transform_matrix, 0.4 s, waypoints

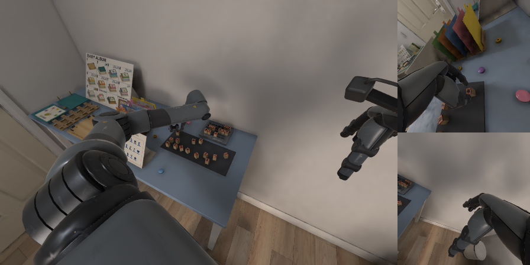R 440 -53 382, 0 0 -100, 100 0 0, 96, tips 17 -13 122, 29 106 123, 6 107 125, -18 107 121. L 478 519 45, -1 0 -100, 69 -72 0, 11, tips 17 -27 123, 25 -66 125, 6 -44 75, -13 -40 67. Camera 111 53 621, 53 45 -72, 65 -76 0
right matrix: 0.000 1.000 0.000 0.440 1.000 0.000 0.000 -0.053 0.000 0.000 -1.000 0.382; gripper: 0.096; thumb: 0.017 -0.013 0.122; index: 0.029 0.106 0.123; middle: 0.006 0.107 0.125; ring: -0.018 0.107 0.121
left matrix: 0.719 0.695 -0.006 0.478 0.695 -0.719 -0.003 0.519 -0.006 -0.002 -1.000 0.045; gripper: 0.011; thumb: 0.017 -0.027 0.123; index: 0.025 -0.066 0.125; middle: 0.006 -0.044 0.075; ring: -0.013 -0.040 0.067

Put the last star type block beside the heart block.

right matrix: 0.000 1.000 0.000 0.441 1.000 0.000 0.000 -0.053 0.000 0.000 -1.000 0.382
left matrix: 0.719 0.695 -0.005 0.478 0.695 -0.719 -0.003 0.519 -0.006 -0.002 -1.000 0.033; gripper: 0.005; thumb: 0.017 -0.031 0.123; index: 0.025 -0.062 0.125
